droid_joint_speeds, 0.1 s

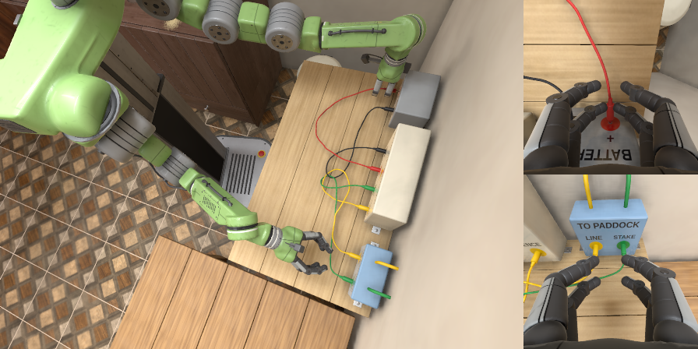R joints 31 -38 65 83 36 -68 88, 545 -397 953, 80 -17 -58, -21 -98 0, 31, tips 18 -24 147, 18 23 147, -18 24 146, -18 -24 147. L joints -2 54 12 29 41 -120 -60, 685 173 905, -4 1 -100, 23 97 0, 27, tips 18 21 146, 18 -22 146, -18 -12 145, -18 11 145. Torso joints 710. Base. Camera 558 -413 1847, -23 25 -94, 97 16 -20

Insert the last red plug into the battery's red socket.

[0.00, 0.01, 0.00, -0.01, 0.00, 0.00, 0.00, 0.75, 0.000, 0.000, 0.000, 0.000, 0.000, 0.000, 0.000, 0.000, 0.000, 0.000, 0.000, 0.000, 0.00, 0.25, -0.23, -0.14, -0.11, 0.19, -0.11, 0.78, 0.000, 0.000, 0.000, 0.000, 0.000, 0.000, 0.000, 0.000, 0.000, 0.000, 0.000, 0.000, 0.000, 0.000, 0.000, 0.00]
